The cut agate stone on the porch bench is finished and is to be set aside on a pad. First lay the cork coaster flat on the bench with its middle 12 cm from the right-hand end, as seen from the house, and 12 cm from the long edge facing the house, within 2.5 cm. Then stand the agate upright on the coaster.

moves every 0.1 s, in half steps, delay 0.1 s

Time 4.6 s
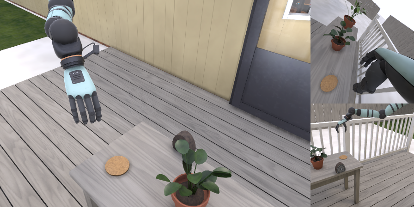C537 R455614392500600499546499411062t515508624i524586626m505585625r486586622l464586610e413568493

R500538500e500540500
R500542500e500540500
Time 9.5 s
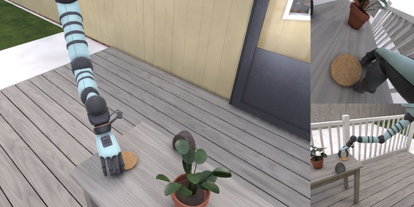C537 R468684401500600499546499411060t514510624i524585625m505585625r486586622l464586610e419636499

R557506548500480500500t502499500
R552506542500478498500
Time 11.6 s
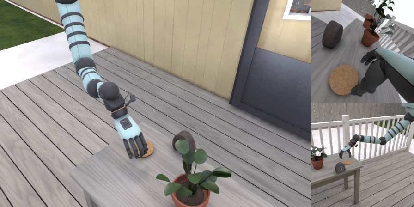C537 R487674414513599499554492417079t515499625i525593625m505594625r485594622l462593608e422639503

R524492514501526476500
R524492514501526476500
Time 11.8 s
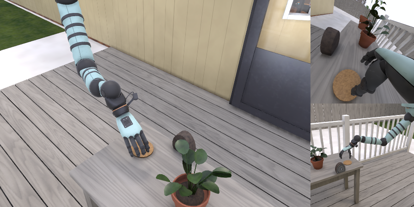C537 R490672415522598498545488412080t515499625i525593625m505594625r485594622l462593608e422641506

R526492514501526476500
R526492512501528476500
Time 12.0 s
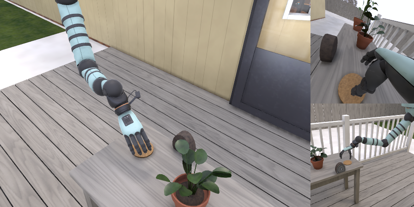C537 R493671417531595496535485407080t515499624i525593625m505594625r485594622l462593608e423644510

R526492514501526476500
R525492516499526475500
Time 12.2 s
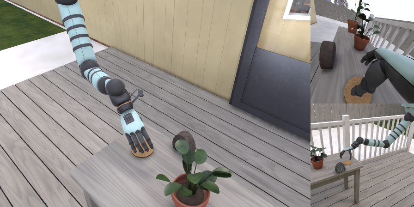C537 R496670418539592493523483404080t515499624i525593625m505594625r485594622l462593608e424647514

R524492514499526475500
R526492514501526476500
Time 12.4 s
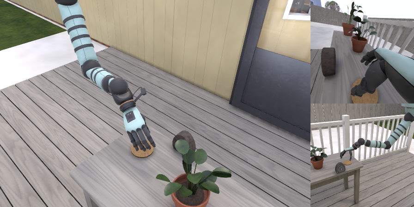C537 R499669419547588489512481403080t515499624i525593625m505594625r485594622l462593608e425649518

R526492514501528478500
R526492514501528478500
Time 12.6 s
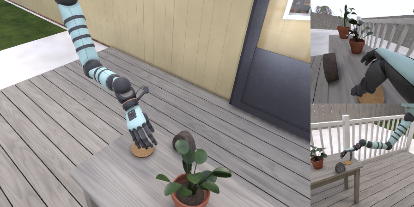C537 R502668421554583484500481402080t515499624i525593625m505594625r485594622l462593608e426650521

R525494516501526476500
R526494514501526476500
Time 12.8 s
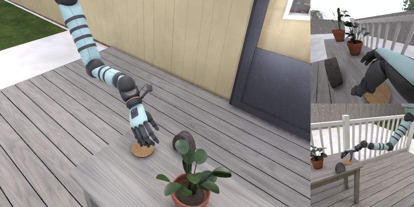C537 R505667422559578479488482402080t515499624i525593625m505594625r485594622l462593608e428651524

R526494514501526476500
R529492515501526476500
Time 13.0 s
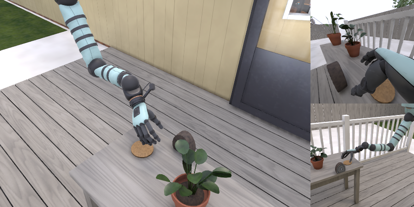C537 R508666423564572473477485404080t515499624i525593625m505594625r485594622l462593608e430651527

R527492516501526478500
R528492514501526478500
